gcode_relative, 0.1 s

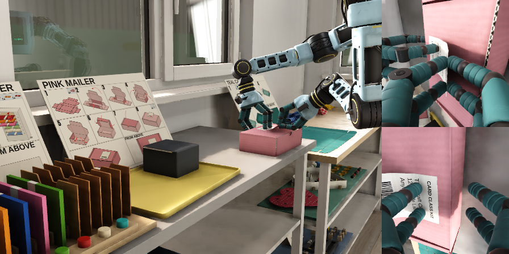R 478 -80 65, -35 2 -94, 94 -5 -35, 54, tips 19 -35 131, 19 35 131, -19 35 131, -19 -35 131. L 384 -75 92, 79 -4 -61, -61 3 -79, 0, tips 19 9 129, 19 -4 129, -19 -4 129, -19 8 130. Base. Camera -133 1246 344, 55 -81 -19, -83 -57 0

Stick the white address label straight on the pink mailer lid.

T1 G91 G1 X0.2 Y0.0 Z-0.6 A0.0 B0.0 C0.0 S52.6
